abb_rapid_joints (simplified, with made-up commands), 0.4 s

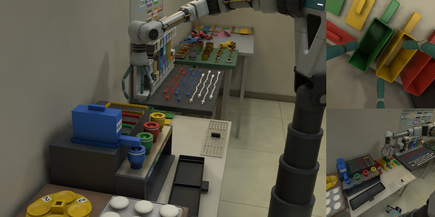R joints 73 67 -92 93 82 -73 -41, 541 -476 169, -1 1 -100, 36 93 1, 91, tips 0 -52 200, 45 26 200, -45 26 199. Torso joints 461. Base. Camera 765 1079 742, -20 -91 -37, -98 20 3
MoveAbsJ [72.9,66.5,-92.0,92.8,82.2,-72.6,-41.3], v10, fine, tool0;
g_MoveTo 91.0;
Set_thumb [0.0,-51.7,199.8];
Set_index [45.1,26.0,199.9];
Set_middle [-44.9,25.9,199.5];
Set_torso [460.9];
Set_base [0.0,0.0,0.0];

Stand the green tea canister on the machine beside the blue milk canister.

MoveAbsJ [68.9,64.7,-92.6,88.2,80.8,-67.9,-39.8], v150, fine, tool0;
g_MoveTo 91.4;
Set_thumb [0.0,-51.7,199.7];
Set_index [45.5,26.1,199.9];
Set_middle [-45.1,26.1,199.8];
Set_base [0.0,-0.1,0.0];
